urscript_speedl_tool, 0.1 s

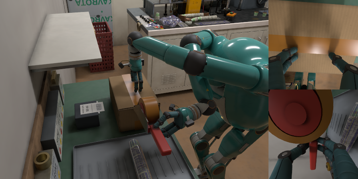R 79 539 548, -89 7 -45, 5 100 5, 16, tips 0 -17 144, 12 16 147, -12 15 147. L 3 572 903, 0 100 -1, -25 1 97, 85, tips 0 51 145, 12 -50 146, -12 -50 146. Base. Camera 727, 0 56 83, 100 0 0

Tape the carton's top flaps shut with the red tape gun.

speedl(in_tool([-0.018, 0.053, 0.006, -0.06, 0.02, -0.15]), a=5) # right
rq_move(253) # right
set_thumb([0.000, 0.000, 0.000]) # right
set_index([0.000, 0.000, 0.000]) # right
set_middle([0.000, 0.000, 0.000]) # right
speedl(in_tool([0.000, 0.000, 0.000, 0.00, 0.00, 0.00]), a=5) # left
rq_move(90) # left
set_thumb([0.000, 0.000, 0.000]) # left
set_index([0.000, 0.000, 0.000]) # left
set_middle([0.000, 0.000, 0.000]) # left
set_base([0.000, 0.000, 0.00])
